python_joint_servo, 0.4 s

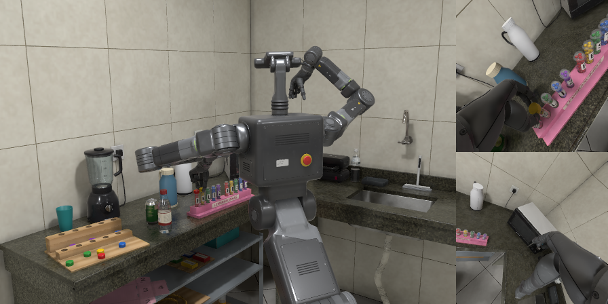R joints 126 64 -72 102 -88 106 -142, 392 -329 539, 0 0 -100, 100 0 0, 96, tips 15 -12 123, 21 106 124, 4 106 125, -13 107 122, -28 104 102. L joints 67 48 -84 124 33 -84 83, 433 163 127, 1 0 -100, -99 -11 -1, 20, tips 14 -29 124, 24 -65 125, 6 -64 125, -10 -43 56, -22 -41 51. Torso joints 331. Base. Camera -1383 804 681, 90 -39 -19, -40 -92 -1
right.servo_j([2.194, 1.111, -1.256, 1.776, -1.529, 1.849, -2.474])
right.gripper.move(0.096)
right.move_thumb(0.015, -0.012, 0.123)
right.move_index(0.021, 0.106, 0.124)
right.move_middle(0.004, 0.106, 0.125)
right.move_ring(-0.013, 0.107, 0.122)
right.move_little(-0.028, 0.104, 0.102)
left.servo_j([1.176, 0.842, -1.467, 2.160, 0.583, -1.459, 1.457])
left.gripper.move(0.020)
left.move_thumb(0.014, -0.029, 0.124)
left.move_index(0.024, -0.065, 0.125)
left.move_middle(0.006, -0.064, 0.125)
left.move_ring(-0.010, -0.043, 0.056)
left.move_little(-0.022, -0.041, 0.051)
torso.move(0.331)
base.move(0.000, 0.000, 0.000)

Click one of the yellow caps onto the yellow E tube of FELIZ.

left.servo_j([1.177, 0.842, -1.465, 2.149, 0.599, -1.454, 1.446])
left.gripper.move(0.026)
left.move_thumb(0.014, -0.026, 0.124)
left.move_index(0.024, -0.068, 0.126)
left.move_middle(0.006, -0.068, 0.125)
left.move_ring(-0.011, -0.043, 0.056)
left.move_little(-0.021, -0.041, 0.051)
